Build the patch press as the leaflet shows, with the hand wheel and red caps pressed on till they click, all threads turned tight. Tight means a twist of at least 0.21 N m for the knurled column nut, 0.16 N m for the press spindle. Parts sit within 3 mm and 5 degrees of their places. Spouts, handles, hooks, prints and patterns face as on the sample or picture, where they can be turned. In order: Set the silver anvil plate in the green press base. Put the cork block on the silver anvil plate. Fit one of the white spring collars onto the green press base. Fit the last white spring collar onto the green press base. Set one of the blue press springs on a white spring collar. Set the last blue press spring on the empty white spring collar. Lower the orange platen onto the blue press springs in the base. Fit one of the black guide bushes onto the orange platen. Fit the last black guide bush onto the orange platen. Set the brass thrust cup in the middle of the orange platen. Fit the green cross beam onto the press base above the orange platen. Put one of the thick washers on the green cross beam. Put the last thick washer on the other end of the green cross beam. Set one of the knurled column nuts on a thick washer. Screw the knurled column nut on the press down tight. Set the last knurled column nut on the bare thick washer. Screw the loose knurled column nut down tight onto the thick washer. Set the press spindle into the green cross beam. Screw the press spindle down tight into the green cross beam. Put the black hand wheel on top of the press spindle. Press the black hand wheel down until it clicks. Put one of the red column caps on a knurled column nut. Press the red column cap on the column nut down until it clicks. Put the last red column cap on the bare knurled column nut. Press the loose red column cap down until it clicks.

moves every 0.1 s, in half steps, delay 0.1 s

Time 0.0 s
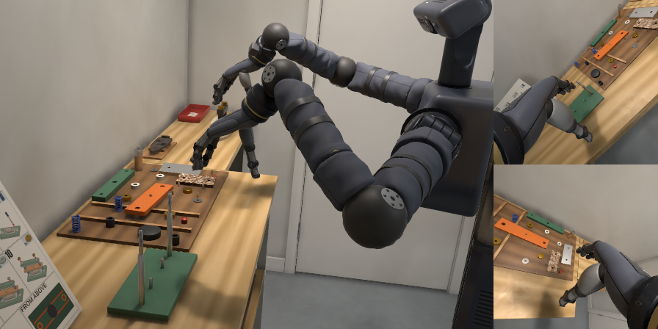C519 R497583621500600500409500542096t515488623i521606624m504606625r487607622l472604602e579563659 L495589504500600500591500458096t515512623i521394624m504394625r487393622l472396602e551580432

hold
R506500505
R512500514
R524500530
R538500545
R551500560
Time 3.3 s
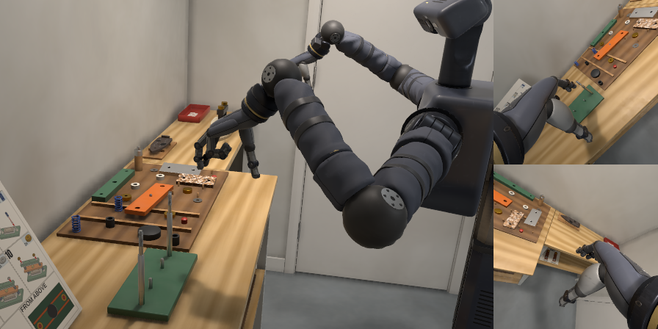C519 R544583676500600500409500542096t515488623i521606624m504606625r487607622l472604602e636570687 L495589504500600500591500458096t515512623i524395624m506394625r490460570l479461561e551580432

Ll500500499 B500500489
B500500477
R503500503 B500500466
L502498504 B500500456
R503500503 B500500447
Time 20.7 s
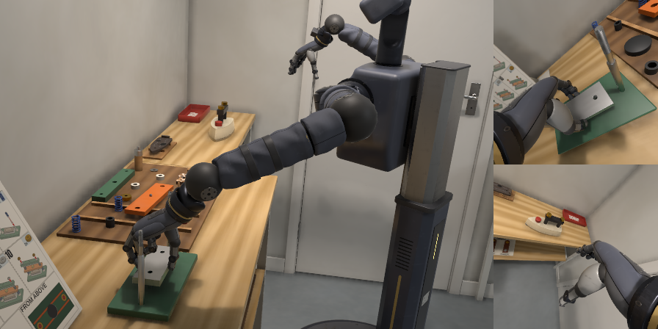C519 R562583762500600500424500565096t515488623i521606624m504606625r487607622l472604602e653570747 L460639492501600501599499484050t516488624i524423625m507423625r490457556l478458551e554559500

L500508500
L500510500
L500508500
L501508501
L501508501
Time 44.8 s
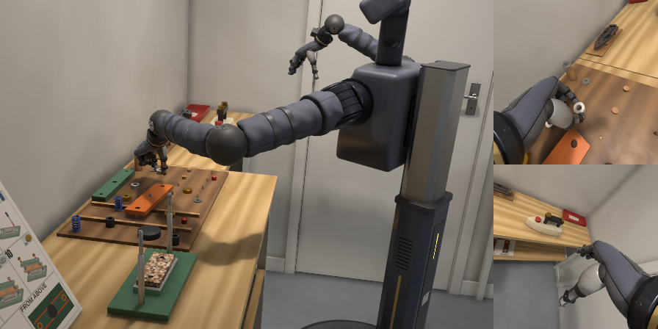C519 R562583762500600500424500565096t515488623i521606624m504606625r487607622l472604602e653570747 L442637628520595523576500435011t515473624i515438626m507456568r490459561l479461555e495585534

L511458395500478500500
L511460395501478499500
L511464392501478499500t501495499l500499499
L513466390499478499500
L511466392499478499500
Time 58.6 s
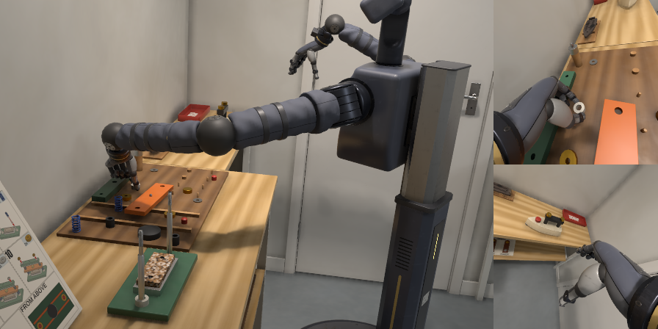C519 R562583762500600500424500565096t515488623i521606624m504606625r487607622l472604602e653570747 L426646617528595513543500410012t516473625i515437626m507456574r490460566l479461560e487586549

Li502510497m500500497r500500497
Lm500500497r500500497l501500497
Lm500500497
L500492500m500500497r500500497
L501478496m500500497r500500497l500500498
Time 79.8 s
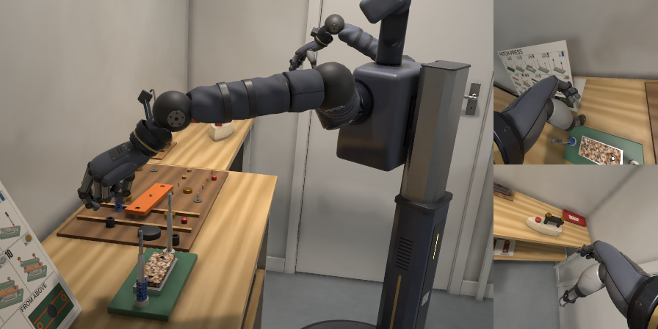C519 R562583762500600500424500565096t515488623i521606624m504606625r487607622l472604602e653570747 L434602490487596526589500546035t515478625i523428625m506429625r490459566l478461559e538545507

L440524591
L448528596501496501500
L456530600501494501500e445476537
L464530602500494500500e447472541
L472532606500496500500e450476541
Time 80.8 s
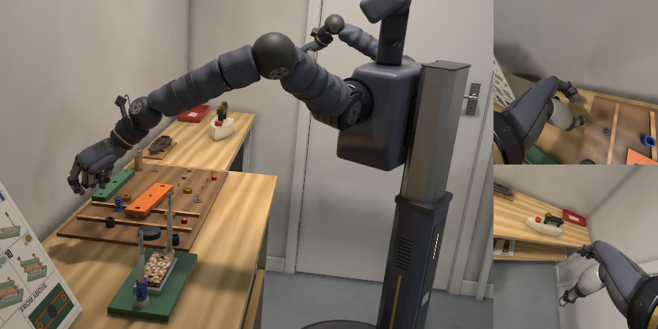C519 R562583762500600500424500565096t515488623i521606624m504606625r487607622l472604602e653570747 L416618541484596525585500553035t515478625i523428625m506429625r490459566l478461559e514535525

L517538604501496501500
L522540598501494501500
L525542592e469548504
L522540577503498500500e473548503
L520536558503498500500e479548500
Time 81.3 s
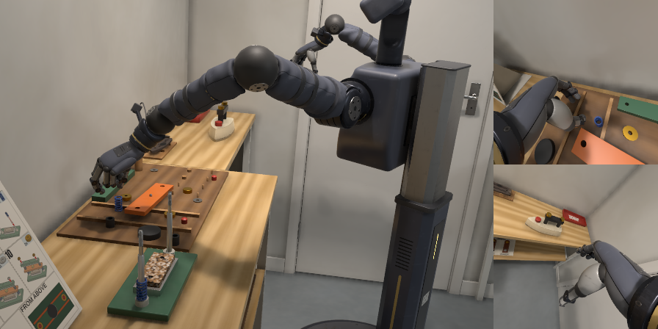C519 R562583762500600500424500565096t515488623i521606624m504606625r487607622l472604602e653570747 L422630570482595525582501557035t515478625i523428625m506429625r490459566l478461559e504546528

L513530536e486534501
L508522515e490524502
L503512505500500500500
hold
hold
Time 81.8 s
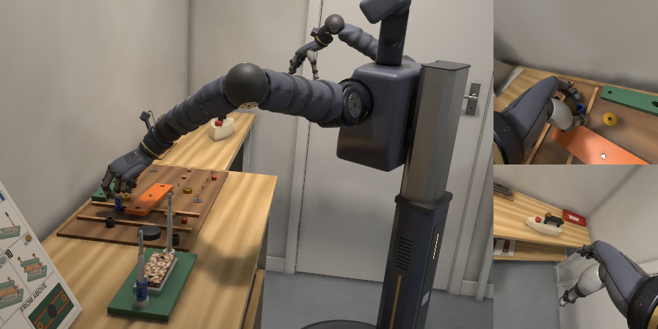C519 R562583762500600500424500565096t515488623i521606624m504606625r487607622l472604602e653570747 L424636577482595525582500558035t515478625i523428625m506429625r490459566l478461559e502552528

hold
L497508497
L493520496
L494530495
L496532496
L499526499
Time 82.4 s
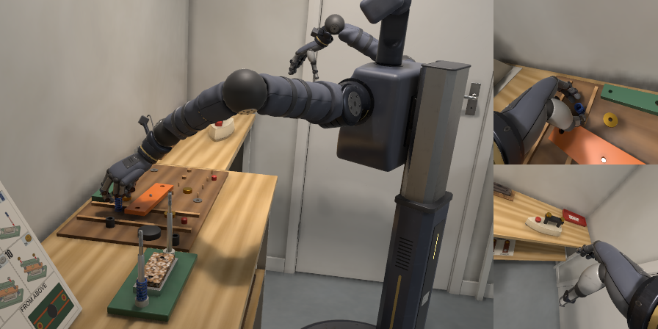C519 R562583762500600500424500565096t515488623i521606624m504606625r487607622l472604602e653570747 L423640577482595525582500557035t515478625i523428625m506429625r490459566l478461559e501556527

L501518501
hold
L500502500
hold
hold
Lt500494500i500505500m500505500
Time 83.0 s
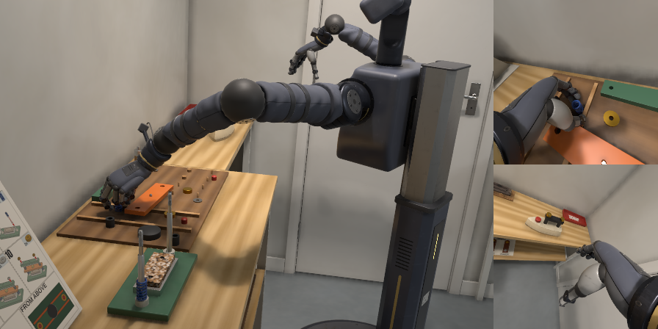C519 R562583762500600500424500565096t515488623i521606624m504606625r487607622l472604602e653570747 L423644576482595525582500557035t515478625i523428625m506429625r490459566l478461559e501560527

hold
Lt500494500i500505500m500505500
Lt500495500i500505500m500505500
Lt500495500i500505500m500505500
Lt500495500i500505500m500505500
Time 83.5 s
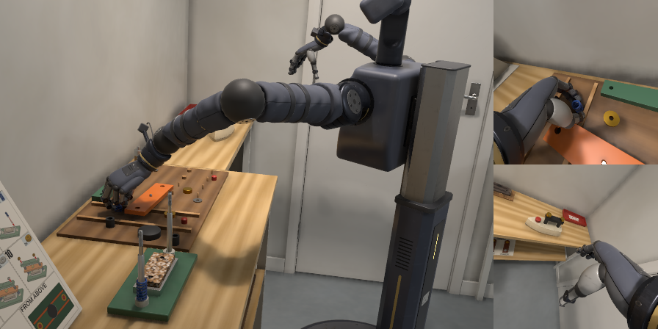C519 R562583762500600500424500565096t515488623i521606624m504606625r487607622l472604602e653570747 L423644576482595526582500557019t515470625i523436625m506436625r490459566l478461559e501560527

Lt500495500i500505500m500505500
Lt499500500i500505500m501500500
Lt500496498i500501499m500501499
Lt500491497i500502499m500503498r500500499l501500499
Lt501488497i499502499m500505498r500500497l501500497
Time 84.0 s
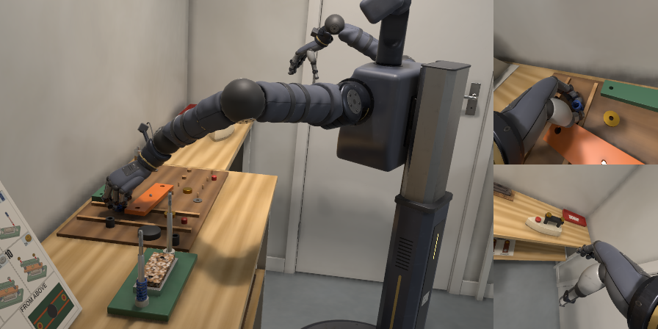C519 R562583762500600500424500565096t515488623i521606624m504606625r487607622l472604602e653570747 L423644576482595525582500557015t515468624i524438625m506438625r490459565l479461559e501560527

Lt501490498i499504499
Lt501492498r500500497
Li499505498r500500497l501500498
L500492500m499505498l501500498
L501482499e502478504
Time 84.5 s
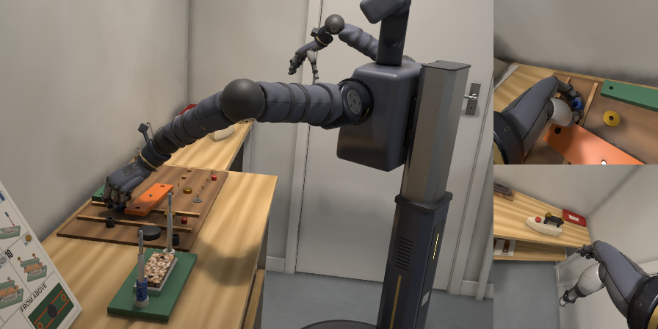C519 R562583762500600500424500565096t515488623i521606624m504606625r487607622l472604602e653570747 L423643576482595526582500558014t515467625i523439625m507438625r490460561l479461555e501560527

L502464489499504499500r500499497l500500498e507448507
L504446469499510499500e523418504
L508432446500514500500e540398504
L516430423500518500500t502491497r500499498l500499498e554392503
L522432412500522500500e559394510
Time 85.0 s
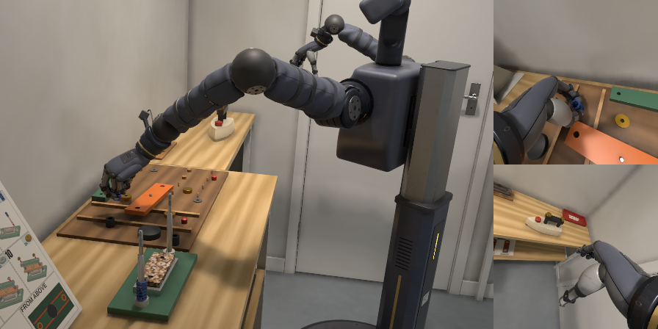C519 R562583762500600500424500565096t515488623i521606624m504606625r487607622l472604602e653570747 L425629566485595527587500549014t515467624i523439625m506439625r490459558l479460553e509538528

L529438408501524499500e551392536
R500500500 L531446415500522497500t501492498r499499499l500499499e528388582
L529450429499520501500e497400626
L525454442499520504500e486432614
L538456443500522500500e499462564
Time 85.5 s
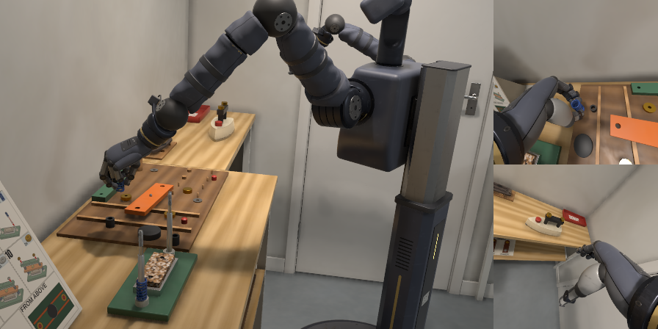C519 R562583762500600500424500565096t515488623i521606624m504606625r487607622l472604602e653570747 L433615545490595529595501531014t516467624i523438625m506439625r490458556l478459551e515513548

L550452429501524499500e518476522
L562452422501526499500e530482497
L570454425501528499500e534486483
L573458434500528500500e536488475
L578464441500526500500
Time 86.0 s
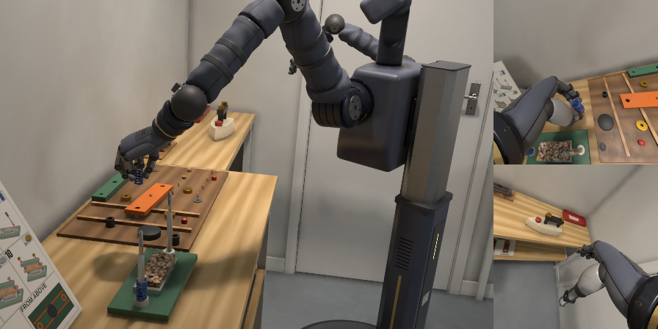C519 R562583762500600500424500565096t515488623i521606624m504606625r487607622l472604602e653570747 L449602526497595531600501507014t516467624i523438625m506439625r490458556l478459551e523508548

L574476448500524500500
L564492458501520499500
L544506472501514499500
L523514486
L508512497499504499500
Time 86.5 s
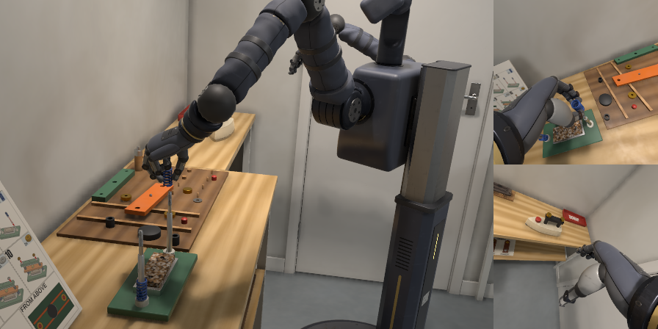C519 R562583762500600500424500565096t515488623i521606624m504606625r487607622l472604602e653570747 L464600516502595531600501492014t516467624i523438625m506439625r490458556l478459551e529508541

hold
hold
L500500500
hold
L500502500
L503504500496500502500
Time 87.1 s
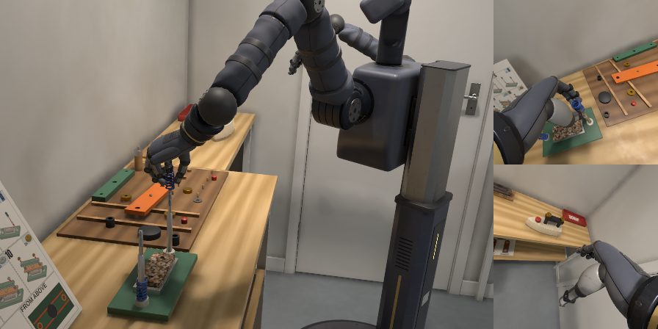C519 R562583762500600500424500565096t515488623i521606624m504606625r487607622l472604602e653570747 L464601516502595531600500491014t516467624i523438625m506439625r490458556l478459551e529508541

L503508500494500500500
L503512500
L501518501
L500522500499500501500
L500530500
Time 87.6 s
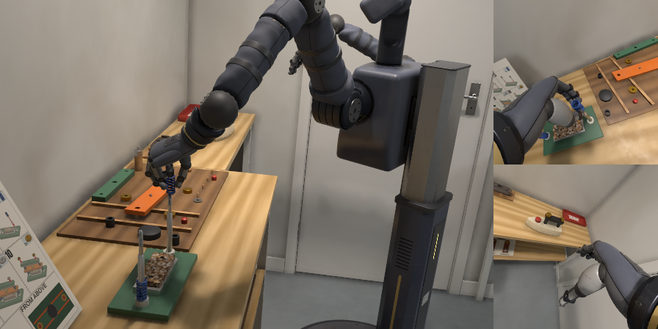C519 R562583762500600500424500565096t515488623i521606624m504606625r487607622l472604602e653570747 L465604516502596528600500491014t516467624i523438625m506439625r490458556l478459551e529509540

L500542500
L500542500
L500536500
L500528500
L500524500
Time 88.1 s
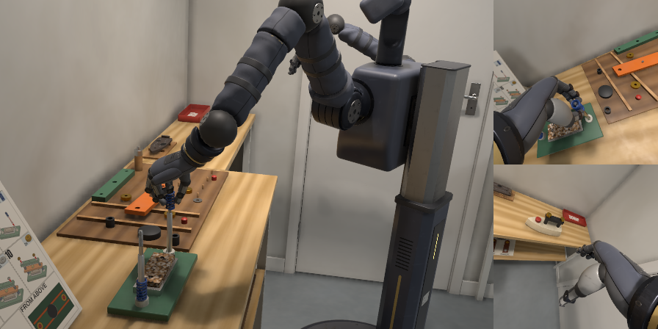C519 R562583762500600500424500565096t515488623i521606624m504606625r487607622l472604602e653570747 L465614516502596528600501491014t516467624i523438625m506439625r490458556l478459551e528513534

L500528500
L500540500
L500552500
L501560499
L501560499
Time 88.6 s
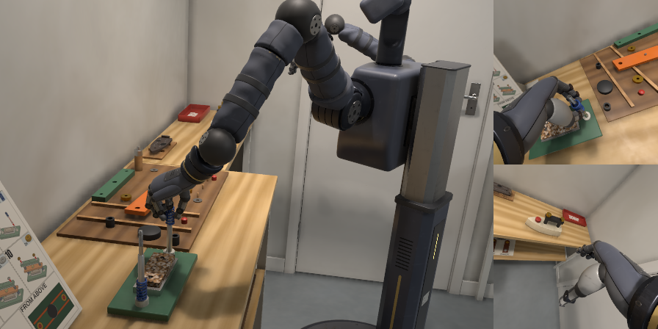C519 R562583762500600500424500565096t515488623i521606624m504606625r487607622l472604602e653570747 L465625516502596528600501491014t516467624i523438625m506439625r490458556l478459551e526520528

L500556500
L500546500e486532482
L500532500t500492498r500499499
L500520500
L500514500
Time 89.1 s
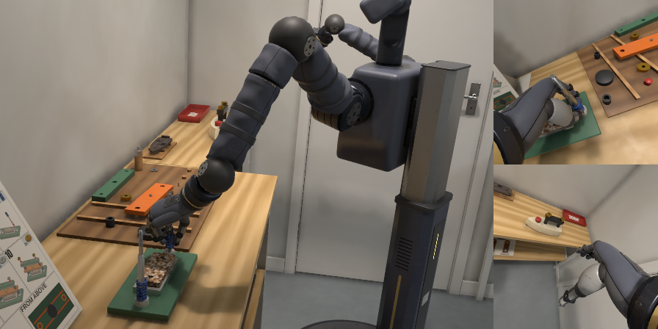C519 R562583762500600500424500565096t515488623i521606624m504606625r487607622l472604602e653570747 L465637516502596528600501491014t516467624i523438625m506439625r490457556l478459551e524528523

L500508500
hold
hold
Lt500494498i500503499m500503499
L500498500t500498500i500501500m500501500
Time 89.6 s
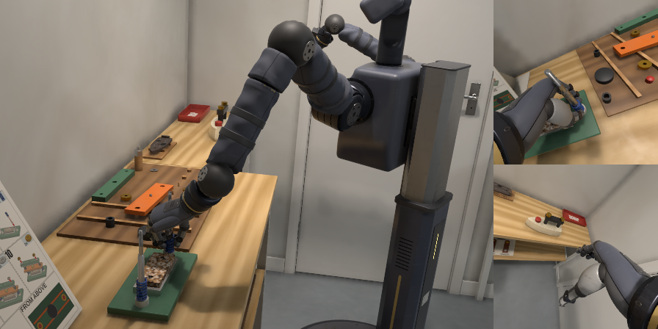C519 R562583762500600500424500565096t515488623i521606624m504606625r487607622l472604602e653570747 L464639516502596528600501491014t515468624i523439625m506439625r490457556l478459551e523529522

Lt500501500i500499500m500499500
L500496500t500502500i500497500m500498500
L500488500t500503500i500496500m500496500
L501474501t500505500i500495500m500495500r500500501
L501448501t500513500i500488500m500488500r500501502l501502503
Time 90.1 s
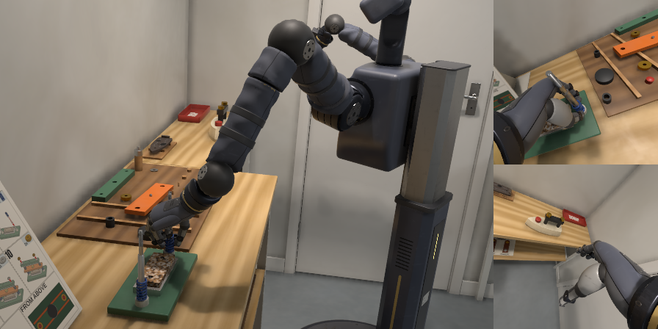C519 R562583762500600500424500565096t515488623i521606624m504606625r487607622l472604602e653570747 L464637516502596528600501491020t515470625i524435625m506436625r490457556l478459551e524526524

L500424500t500520500i500480500m500481500r500502506l501502505
L500404500t500522500i500479500m500479500r500501504l500501504
L501394501m500485500r500502506l500500502
L501398501r500501505l500500502
L500412500
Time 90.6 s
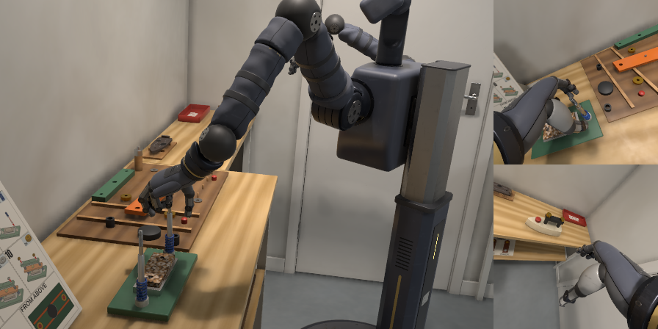C519 R562583762500600500424500565096t515488623i521606624m504606625r487607622l472604602e653570747 L465614516501596527600501491068t515495625i524411625m506412625r490459562l478460556e528511536

L493434502
L483454507500500500500r500500501l500500502
L460474521497502500500
L434490537494502500500
L418508553492502500500l501500501
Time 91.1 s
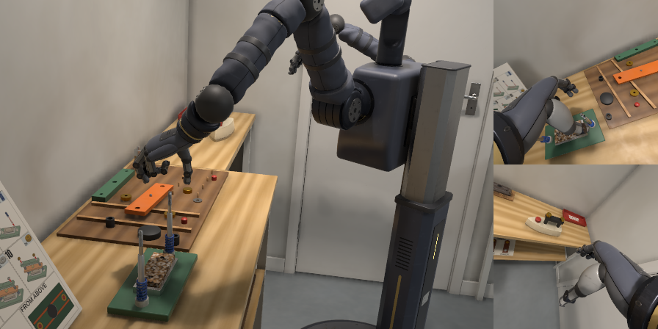C519 R562583762500600500424500565096t515488623i521606624m504606625r487607622l472604602e653570747 L461601518502596527600501491071t515497625i524411625m506410625r490460566l478461558e528507543

L414518563490504502500e448512537
L419526572487504502500e450514538
L426532579487504502500e462514525
L439536585489504503500e474514511
L454540590489504503500e480514504
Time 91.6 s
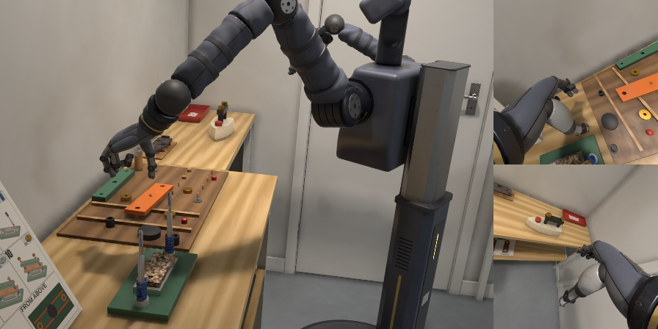C519 R562583762500600500424500565096t515488623i521606624m504606625r487607622l472604602e653570747 L437607537502599516599500487071t515497625i524411625m506410625r490460566l479461559e514511552

L467544597487504502500e482512508
L480544600486504504500e481510512
L495546601489504503500
L508548602489504503500
L519552598490504502500
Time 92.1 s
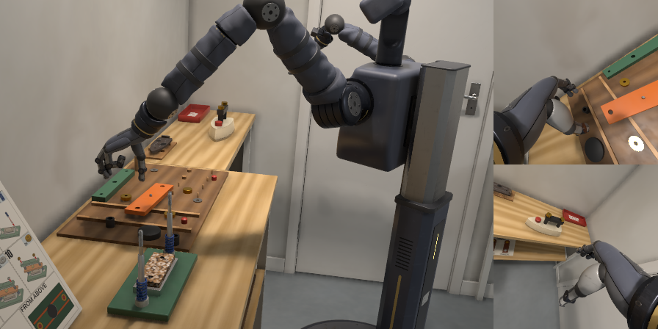C519 R562583762500600500424500565096t515488623i521606624m504606625r487607622l472604602e653570747 L431619563500600504599500483071t515497625i524411625m506410625r490460566l479461559e509514555

L529552593490504502500
L534552587492504503500
L537548582492504503500
L533544565493502502500
L527540548496502502500
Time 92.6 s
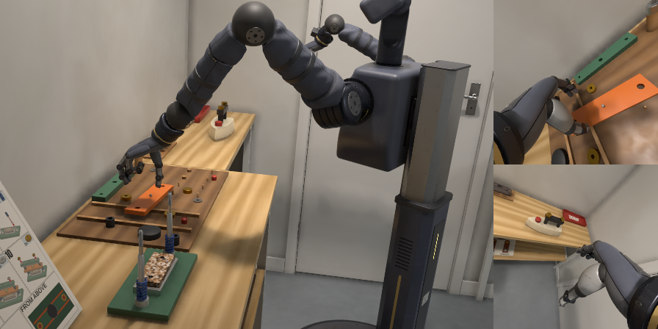C519 R562583762500600500424500565096t515488623i521606624m504606625r487607622l472604602e653570747 L440633587498600495598501479071t515497625i524411625m506410625r490460566l479461559e502525548

L517532529
L509524514500500500500
hold
L500504500
L500500500
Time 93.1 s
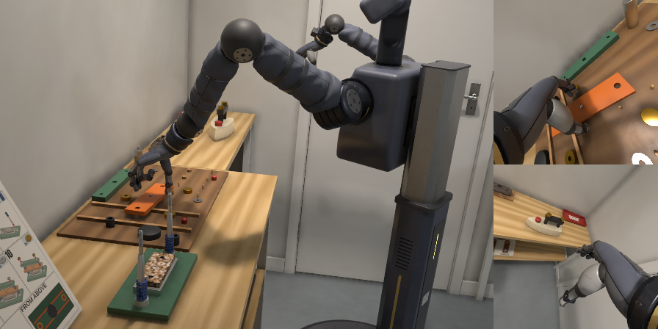C519 R562583762500600500424500565096t515488623i521606624m504606625r487607622l472604602e653570747 L443639592498600494598501479071t515497625i524411625m506410625r490460566l479461559e499531547

hold
hold
L497508500
L495516503499500499500
L495522503
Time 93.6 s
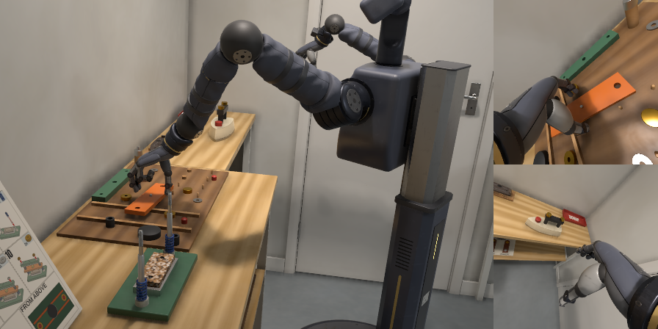C519 R562583762500600500424500565096t515488623i521606624m504606625r487607622l472604602e653570747 L442640593498600494598501479071t515497625i524411625m506410625r490460566l479461559e499532546

L497524500
L499520499
L500514500
hold
hold
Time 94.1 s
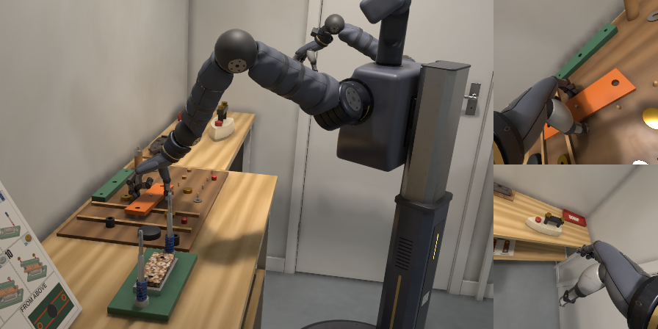C519 R562583762500600500424500565096t515488623i521606624m504606625r487607622l472604602e653570747 L442645593498600493598500479071t515497625i524411625m506410625r490460566l479461559e496537546

hold
hold
Lt500497500i500505500m500504500
Lt500496500i500506500m500505500
Li500506500
Lt500496500i500506500m500505500
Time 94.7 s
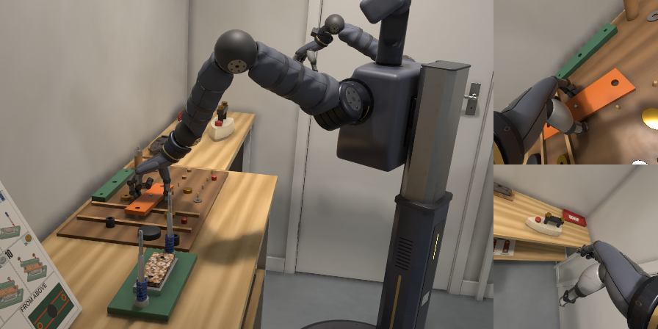C519 R562583762500600500424500565096t515488623i521606624m504606625r487607622l472604602e653570747 L442645593498600494598500479063t515493625i524416625m506415625r490460566l479461559e496537546

Li500505500m500505500
Lt500496500i500505500m500505500
Lt500497500i500499500m500505500
Lt500496500i500499500m500505500
Lt500496500m501500500
Lt500495500i500504500m500503499
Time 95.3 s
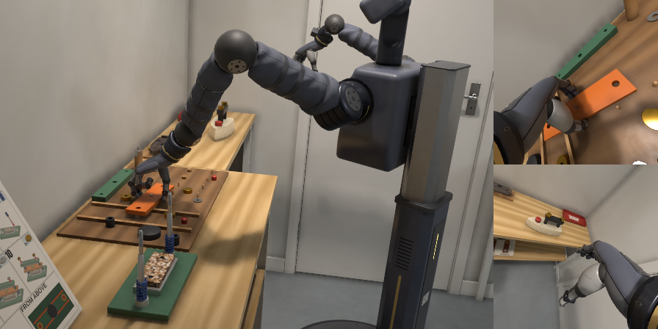C519 R562583762500600500424500565096t515488623i521606624m504606625r487607622l472604602e653570747 L442645593498600494598500479055t515489625i524418625m506420626r490460566l479461559e496537546

Lt501483498i499510499m500509498r500500498l500500498
Lt502472495i499515498m499515496r500500497
L500498500t502469493i499515498m500516496l501500497
L500488500t502468492i499517497m500518495r500500497
L501474499t502468492r500500497l501499498
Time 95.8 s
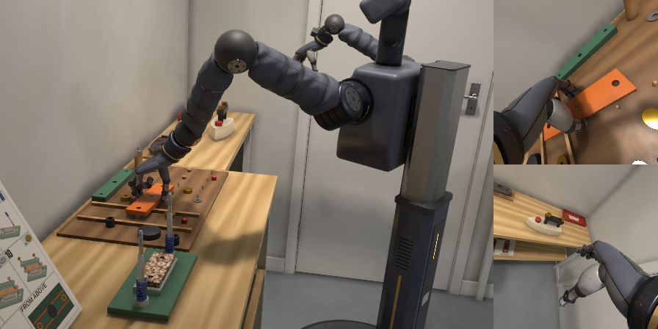C519 R562583762500600500424500565096t515488623i521606624m504606625r487607622l472604602e653570747 L442645593499600494598500479050t516486625i524421625m507421625r490460563l479461556e496536546

L503448494l500500498e523448513
L509424487m499518495r500500497l500500498e539428516
L520412472500498500500e559416510
L530412452r500499497l500499498e576422493
L536416436e588436471
